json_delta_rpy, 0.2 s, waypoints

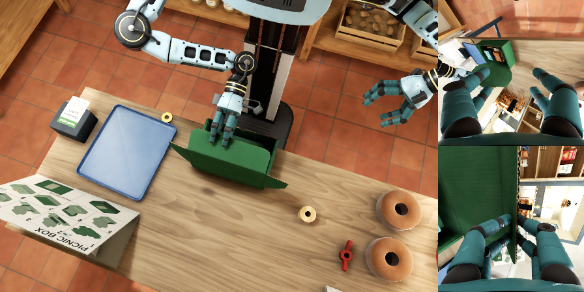R 469 -10 1136, 93 1 -36, 36 0 93, 0, tips 19 -5 129, 19 9 131, -19 9 132, -19 -5 130. L 245 377 1161, 36 -57 -74, 25 82 -51, 67, tips 19 42 131, 19 -42 131, -19 -42 131, -19 42 131. Base. Camera 762 126 1960, -31 -15 -94, -35 94 -3

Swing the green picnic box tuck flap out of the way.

{"right": {"position": {"x": -10.6, "y": 0.4, "z": -35.3}, "rotation": {"roll": 0.4, "pitch": -19.7, "yaw": 0.2}, "thumb": {"thumb_x": 0.0, "thumb_y": 7.0, "thumb_z": -3.2}, "index": {"index_x": 0.0, "index_y": -20.2, "index_z": -10.7}, "middle": {"middle_x": 0.0, "middle_y": -20.6, "middle_z": -11.3}, "ring": {"ring_x": 0.0, "ring_y": 15.5, "ring_z": -7.9}}, "left": {"position": {"x": 1.5, "y": 0.4, "z": -0.5}, "rotation": {"roll": -0.1, "pitch": 0.1, "yaw": 0.0}, "grip": 0.61, "thumb": {"thumb_x": 0.1, "thumb_y": 0.0, "thumb_z": -0.3}, "index": {"index_x": 0.0, "index_y": -0.1, "index_z": 0.0}, "middle": {"middle_x": 0.0, "middle_y": -0.7, "middle_z": -0.1}, "ring": {"ring_x": 0.0, "ring_y": -0.4, "ring_z": 0.0}}, "base": {"forward": 0.2, "left": -0.2, "turn_left": 0.0}}
